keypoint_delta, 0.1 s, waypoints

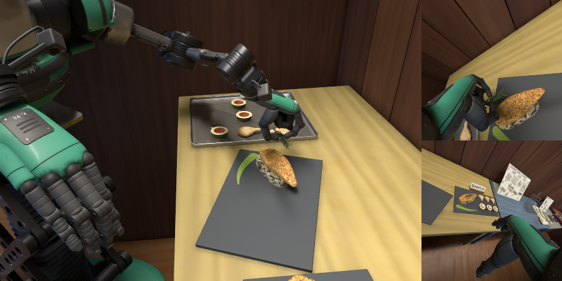R -170 278 311, 0 100 0, 85 0 -52, 96, tips 15 -12 123, 21 106 124, 4 106 125, -13 107 122, -28 104 102. L 146 430 708, 0 100 0, -96 0 -29, 5, tips 18 -33 106, 18 -63 108, 6 -45 63, -10 -43 57, -22 -42 51. Base. Camera 504, -2 51 86, 100 4 0

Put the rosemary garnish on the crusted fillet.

R500500501500501499500501500 L488500468505501502495501498t501495498i501506498m500500500r500500500l500500502
